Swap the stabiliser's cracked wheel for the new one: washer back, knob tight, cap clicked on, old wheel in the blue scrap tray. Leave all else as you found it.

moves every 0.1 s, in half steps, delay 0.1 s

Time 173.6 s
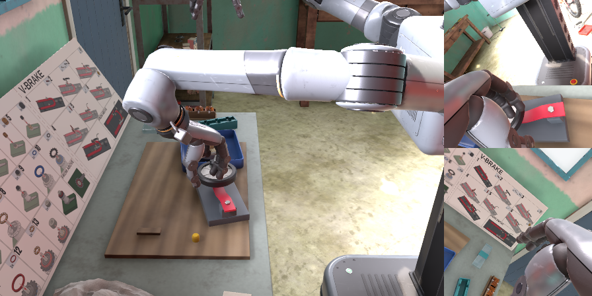C529 R496556535500600500400500503096t517487622i529606623m506607625r482607621e573553592 L490613429500600500431500428036t517480623i526427625m506427624r487460566e553550394

L484524435500402502500e562500423
L485524445498402502500e568490434
L488520457498402502500e571480444
L492518469500402502500e569472456
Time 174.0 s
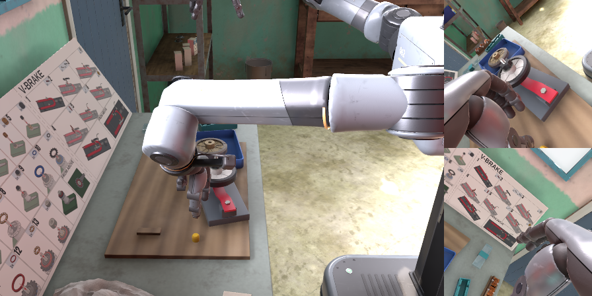C529 R496556535500600500400500503096t517487622i529606623m506607625r482607621e573553592 L486618416501600499499499400036t517480623i526427625m506427624r487460566e566551377

L495516480500404502500
L498510492500430502500
L500502500500470502500
hold
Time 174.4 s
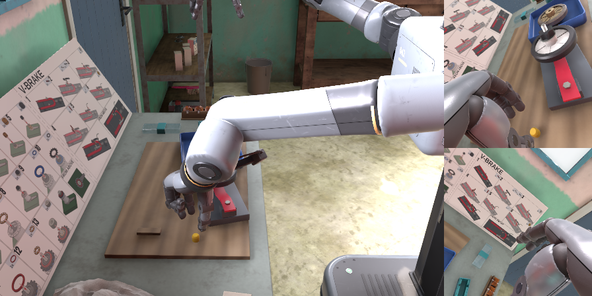C529 R497556535500600500400500503096t517487622i529606623m506607625r482607621e573553592 L485622411501600500560500420036t517480623i526427625m506427624r487460566e578546370

L500502502
Lt500501500
L502512500t500496500i500505500m500504500
L502528498
